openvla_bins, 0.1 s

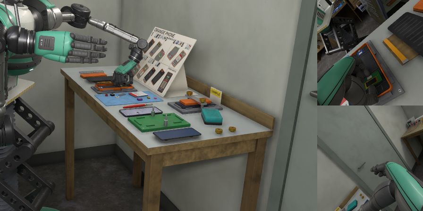R -191 -165 1079, 58 -2 81, 81 15 -57, 96, tips 15 -12 123, 21 106 124, 4 106 125, -13 107 122, -28 104 102. L -169 -88 1936, 2 94 35, 90 -17 40, 12, tips 17 -27 107, 17 -66 108, 6 -43 69, -10 -41 61, -22 -40 55. Camera 1354, 7 -95 -31

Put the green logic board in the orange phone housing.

128 128 128 128 128 128 255 128 128 128 128 128 128 128 128 128 128 128 128 128 128 128 127 128 128 128 128 128 25 128 128 128 128 128 128 128 128 128 128 128 128 128 128 128
